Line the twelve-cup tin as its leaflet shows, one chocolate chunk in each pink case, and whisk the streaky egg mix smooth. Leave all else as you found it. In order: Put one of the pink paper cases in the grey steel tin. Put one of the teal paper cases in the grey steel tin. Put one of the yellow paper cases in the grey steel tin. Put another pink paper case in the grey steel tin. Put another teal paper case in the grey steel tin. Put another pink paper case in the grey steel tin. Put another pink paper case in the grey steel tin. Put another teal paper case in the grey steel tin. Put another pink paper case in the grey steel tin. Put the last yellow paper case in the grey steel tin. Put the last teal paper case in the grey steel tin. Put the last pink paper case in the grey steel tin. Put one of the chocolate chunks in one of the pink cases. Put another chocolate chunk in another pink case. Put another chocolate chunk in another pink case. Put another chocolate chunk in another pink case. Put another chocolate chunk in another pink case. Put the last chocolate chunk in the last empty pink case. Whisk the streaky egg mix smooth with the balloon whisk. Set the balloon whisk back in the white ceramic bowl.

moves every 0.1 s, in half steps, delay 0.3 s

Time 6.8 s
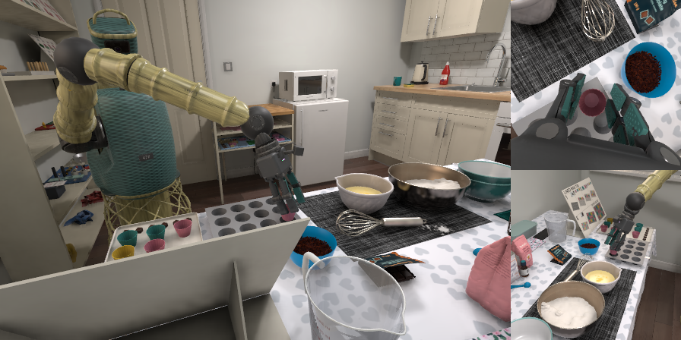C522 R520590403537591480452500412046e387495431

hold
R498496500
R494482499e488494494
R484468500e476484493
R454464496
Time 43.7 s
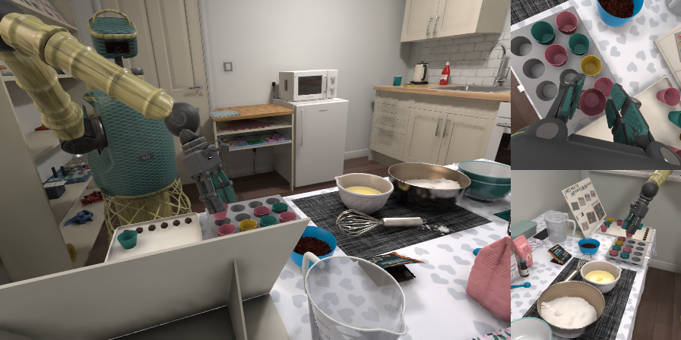C522 R476584401537591480453500412046e351472428

R517510511e519506504
hold
hold
R500498500
hold
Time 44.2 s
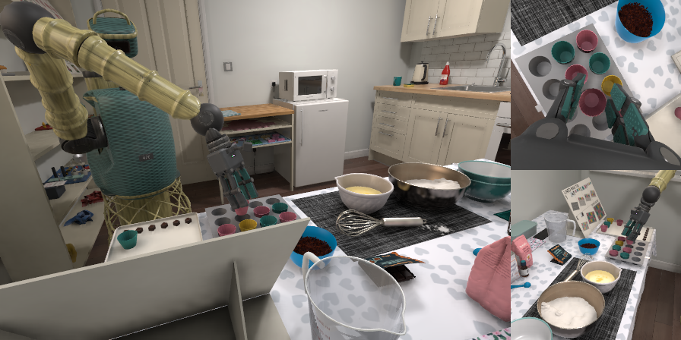C522 R488586409537591480453500412046e362474432

R500504500
R500518502
R500534502
R500540502
R498534502500500500510
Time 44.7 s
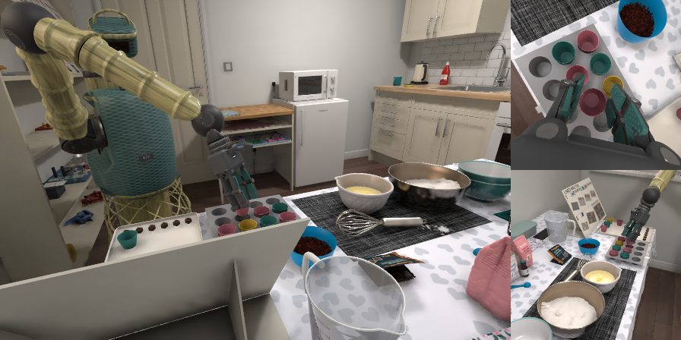C522 R488587409537591480453500412046e363475432

R498518500
R500506500
hold
R498498500
R494482499e487496497
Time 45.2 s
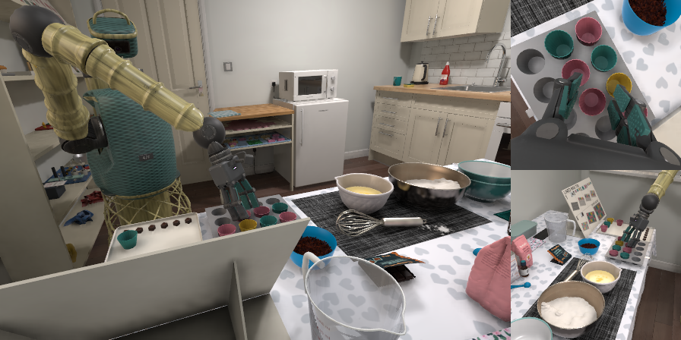C522 R488595409537591480453500412056e366477432

R485466497e472488496
R459462489e451478493
R430468481500500500503e430472489
R410480475e417474486
R400492474e413478485
R397498472e411482485
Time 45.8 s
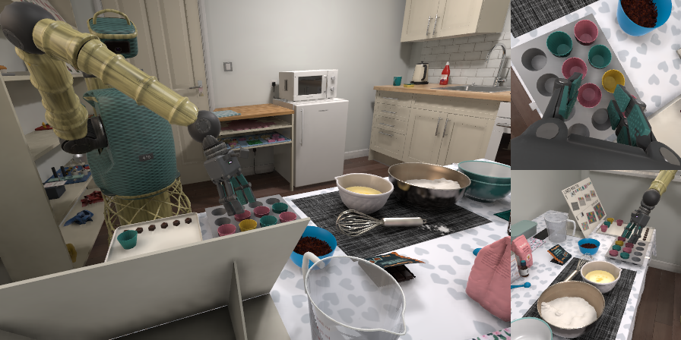C522 R484590408537591480453500412056e360474431

R395498471e409486486
R395498471e405490487
R395498472e405494489
R395498472e401496490
R397498472e402502492
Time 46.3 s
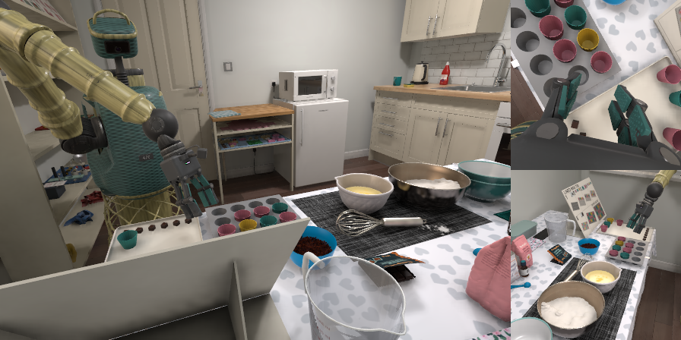C522 R457587400538590480453500412059e336467428

R401498471e402506493
R408500474e409508496
R426504480e427510496
R447506485e450508497
R467508489
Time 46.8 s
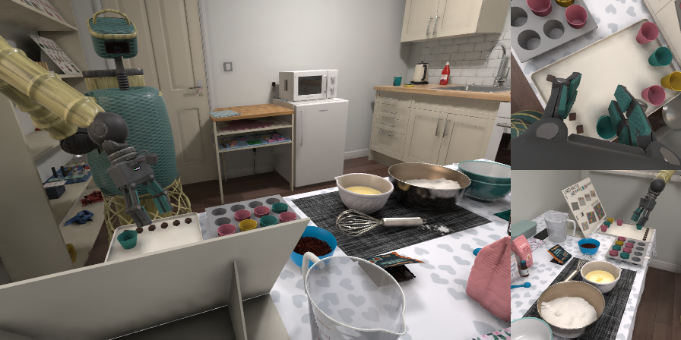C522 R428586392538590480453500412059e308467425

R481506496
R491504498
R498500498
hold
hold
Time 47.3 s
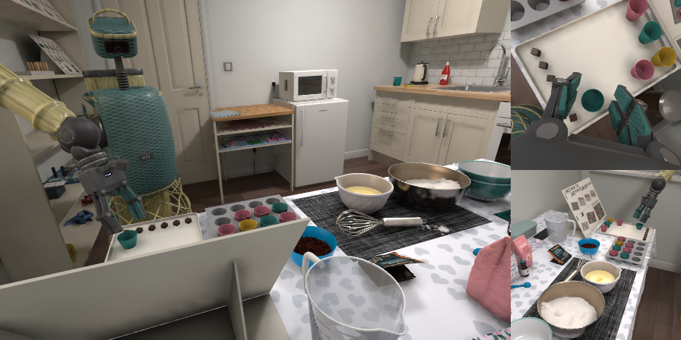C522 R414588388537590480453500412059e295469425

hold
hold
R504514499
R507528496
R505532497
R502528500
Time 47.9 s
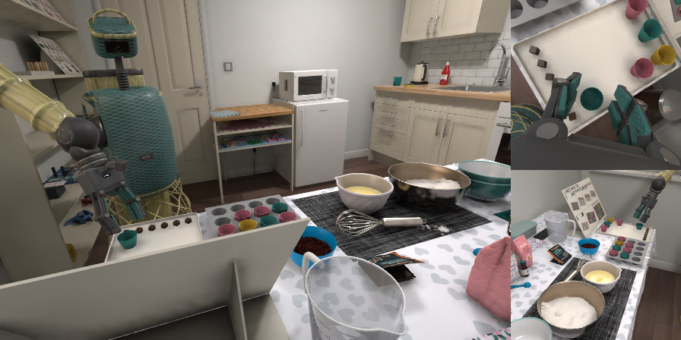C522 R414588388537591480453500412059e295469425

R498516502
hold
hold
R500498500500500500485
hold
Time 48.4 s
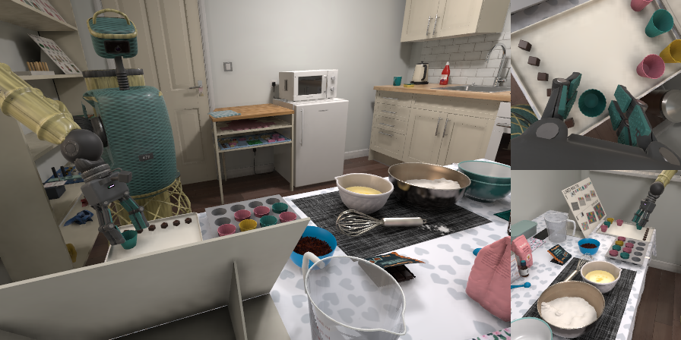C522 R415595387537591480453500412059e301469423

hold
hold
R502498502
R504482501
R509462502e480500504
R527450508e495496505
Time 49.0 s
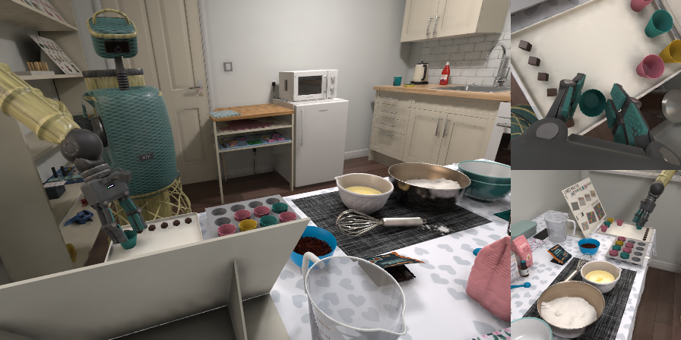C522 R415595387537591480453500412046e300469423

R551452515e524490507
R579468523e563488506
R598488527e589490504
R605498528e602494506
R605500529e600498508
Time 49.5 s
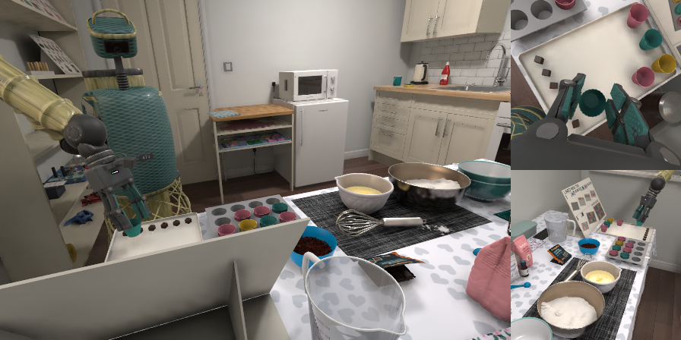C522 R421585389537591480453500412046e301468425

R606498531e598502508
R605498529e597506511
R600502526e591508512
R594504526e585512512
R575506522e568514509
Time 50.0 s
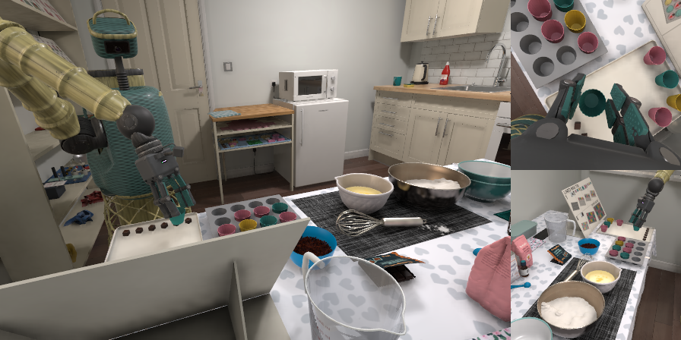C522 R449584397537591480453500412046e327467427

R555510516e551512507
R533510509e534508505
R519508504e519506502
Re508504500
R502502502
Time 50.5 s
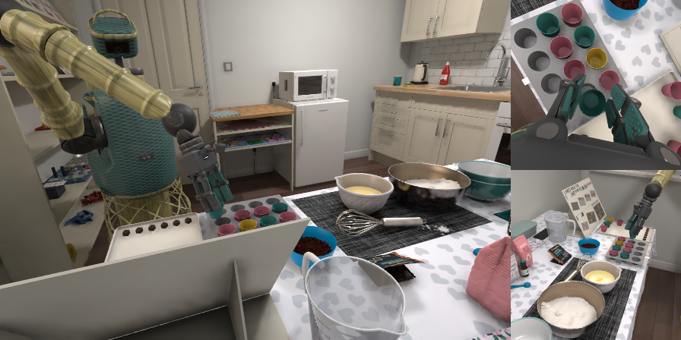C522 R472585404537591480453500412046e348470429

hold
hold
R500516500
R500532500
R502540502
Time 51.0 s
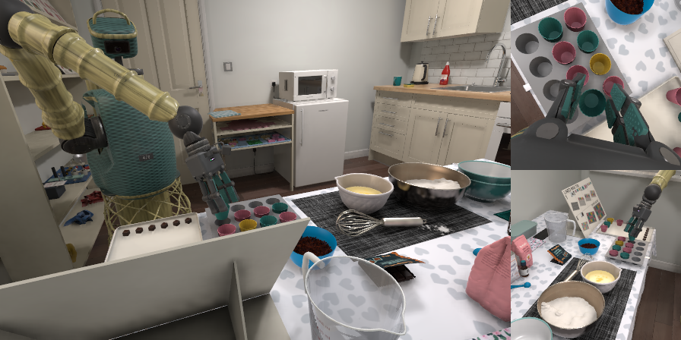C522 R475587405537591480453500412046e351471430

R500534500500500500510
R500518500
hold
hold
hold
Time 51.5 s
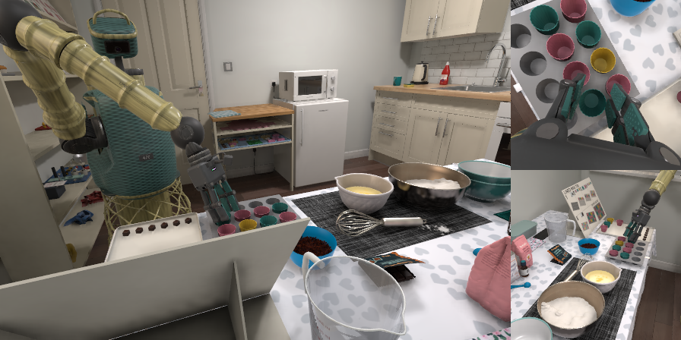C522 R475594405537591480453500412046e355473430

hold
R500498500
R499484496e489500496
R497470488e479498490
R491466467e468506478
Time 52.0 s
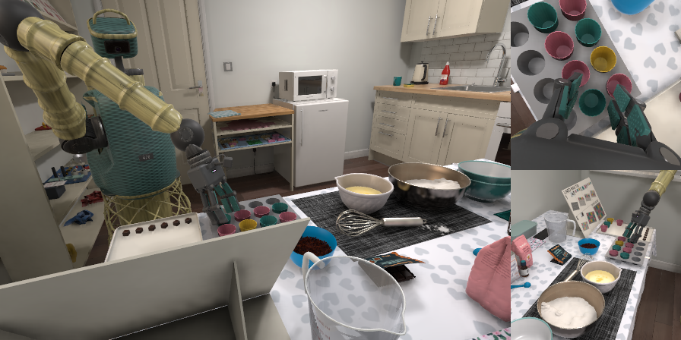C522 R475595405537591480453500412056e356473430

R487470443500500500503e462516468
R482482420500500500503e460528458
R479490408e463536453
R479496406e465538455
R479496406e468540458
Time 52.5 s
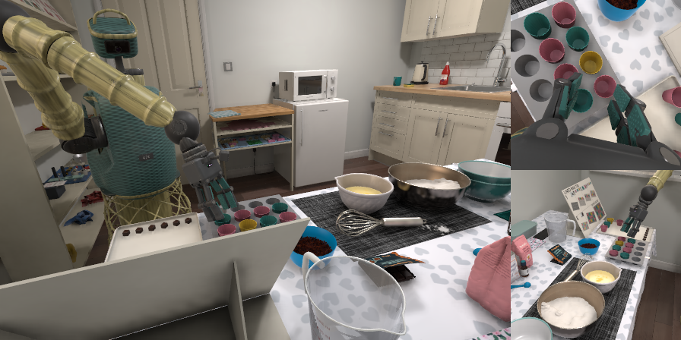C522 R473588397537591480453500412057e349474425

R478498404e471540462
R479498406e476540465
R481498414e481538469
R482500422e484534473
R486502440e489528480
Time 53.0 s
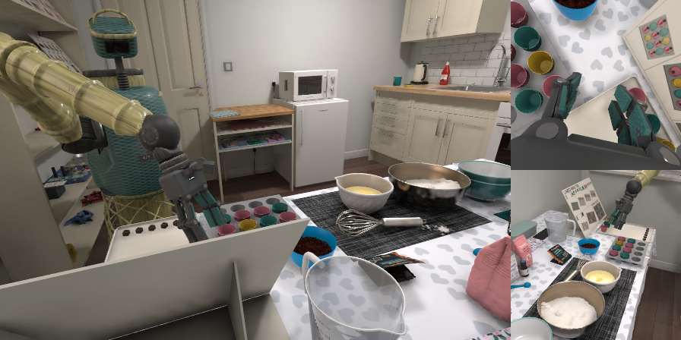C522 R467587371537591480453500412059e339485413

R490506457
R494506473
R496504482
R498502492
hold
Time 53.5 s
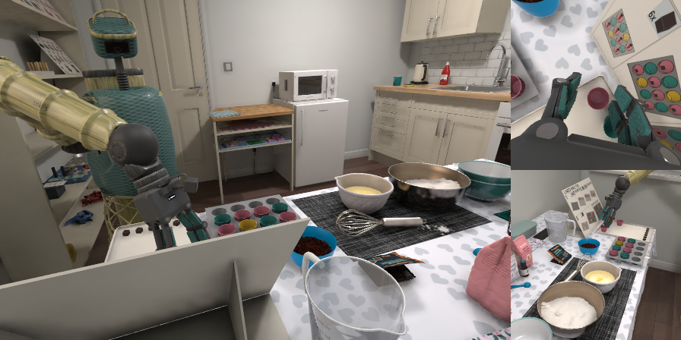C522 R462587352537591481453500412059e336494406

hold
hold
hold
R504514499
R506530499
R504534499
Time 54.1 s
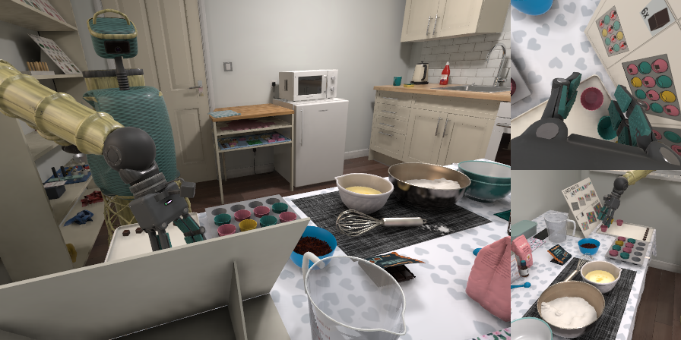C522 R462588349537591480452500412059e336495405

R502528500
R500516502
hold
hold
R500498500500500500485
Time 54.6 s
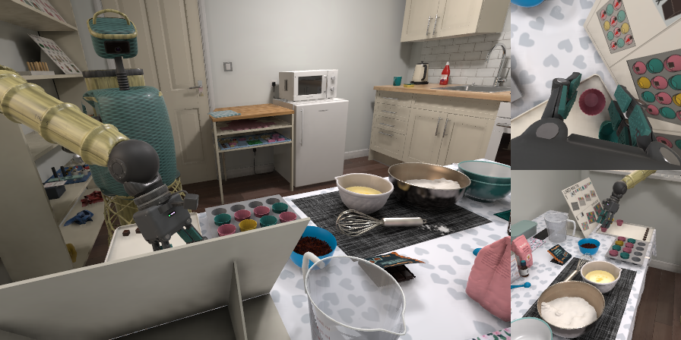C522 R462594349537591480452500412059e338498405

hold
hold
hold
R500496502
R503482503
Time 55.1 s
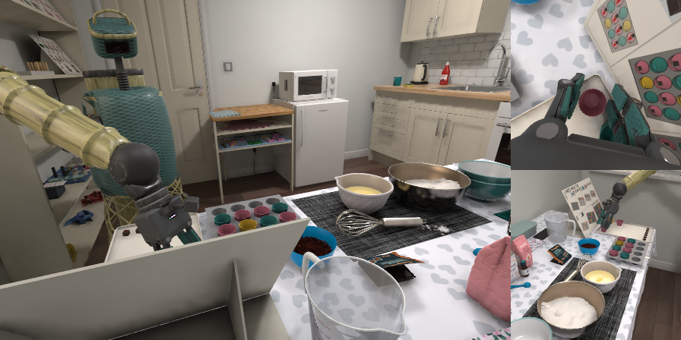C522 R462595349537591480452500412047e338498404

R506464507
R514450524e499478513
R526450543e508472519
R540466567e527466527
R550484583e540466532
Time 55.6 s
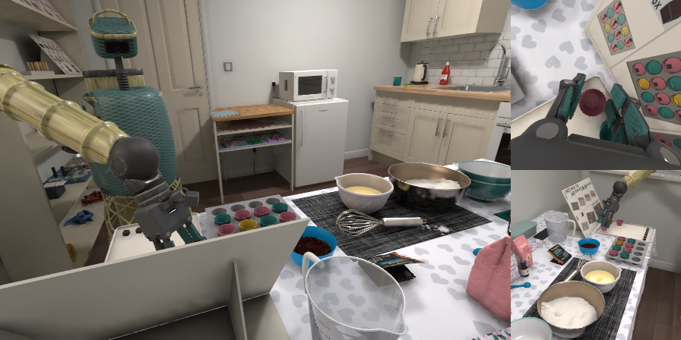C522 R463591350537591480452500412046e338496405

R555496590e547468536
R555498590e552472538
R556500592e552474538
R554498592e552474539
R554500592e555476543
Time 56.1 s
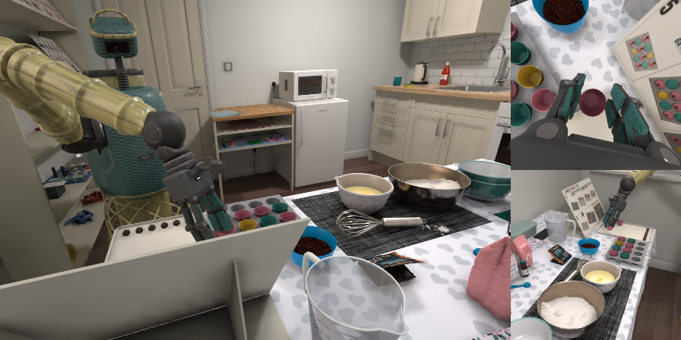C522 R474584368537591480452500412046e345487413

R556500592e555480545
R556500592e555484545
R554500592e556484547
R556500592e556486549
R555500590e556490549
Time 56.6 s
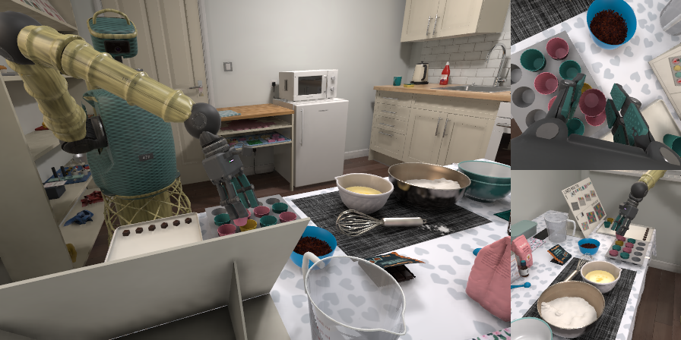C522 R490584394537591480452500412046e360480425

R552500587e554492549
R547502580e549496546
R539506565e541500536
R529512547e532504525
R517512529e522504516
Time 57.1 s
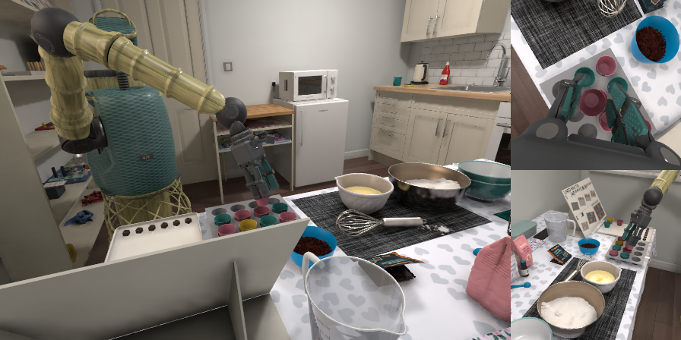C522 R505584419537591480452500412046e376477439

R510510516e512504509
R504504507e507502505
Re502500500
hold
hold
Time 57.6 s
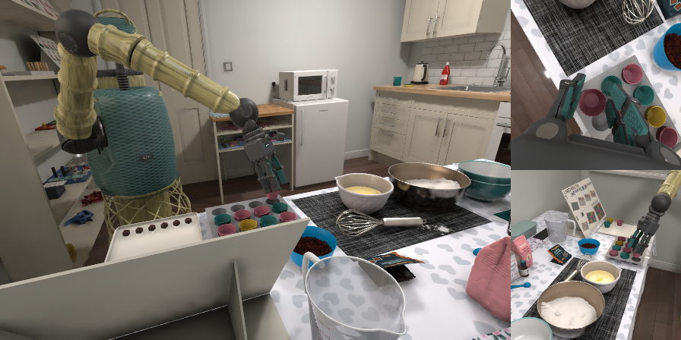C522 R512587431537591480453500412046e384477446

R500518502
R500534502
R500540502e515514501
R500532500498500500510e512512499
R498518500
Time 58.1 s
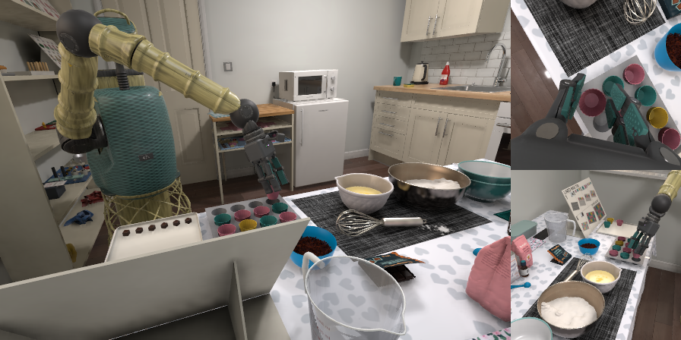C522 R512588431537591480453501412046e385477446

hold
hold
R500496500
R497482497
R489468488
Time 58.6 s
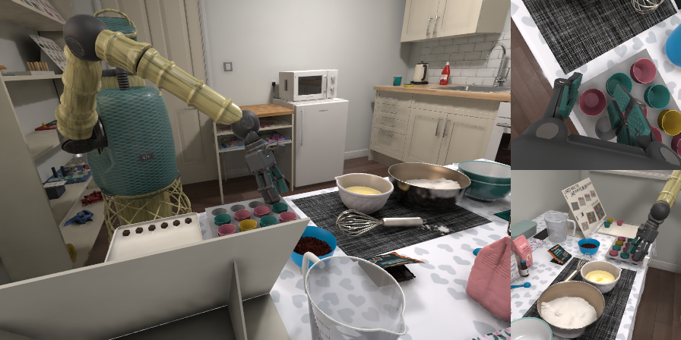C522 R512595432537591480453500412056e387480446

R470464468
R451470447500500500503
R437484432502500500503e434490453
R429494424e430498446
R427498420e429500448
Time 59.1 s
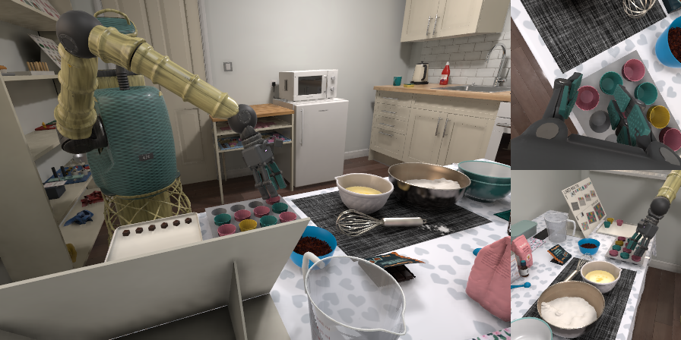C522 R509590428537591479453499412056e383477445

R429498422e430502452
R429498422e432504454
R427498420e431506456
R427498422e429508459
R429498422e429512459
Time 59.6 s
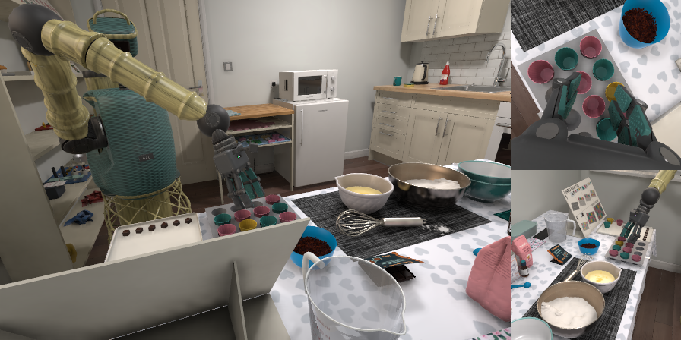C522 R490587407538591480453500412059e364476431

R429498422e430514461
R429500422e430518463
R429498422e430520465
R429498422e431522466
R429498422e431524468
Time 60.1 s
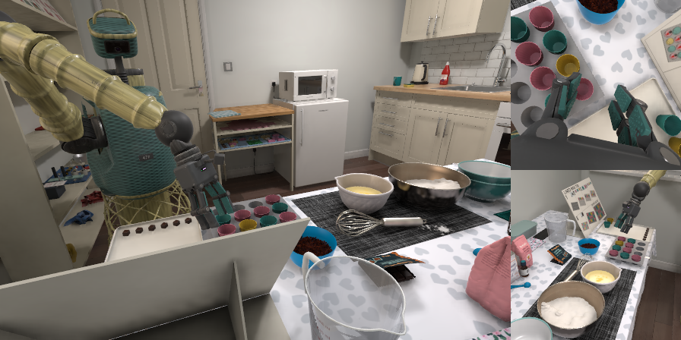C522 R470587385537591480453500412059e344478420

R429498422
R431498421
R431498421
R432498425e439532477
R437500430500500500500
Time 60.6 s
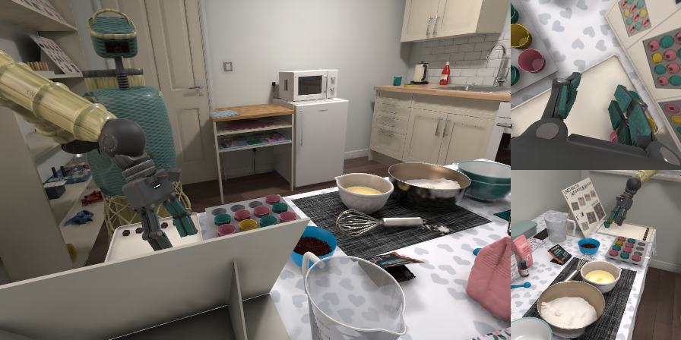C522 R450586363537591480453500412059e324485410

R451504446
R464506459
R478506476
R486506485
hold
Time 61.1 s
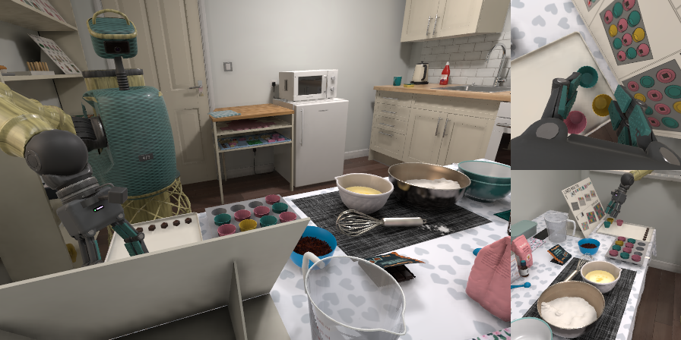C522 R432587343537591480453500412059e309493405

R500500500
hold
hold
R502514498
R503528497
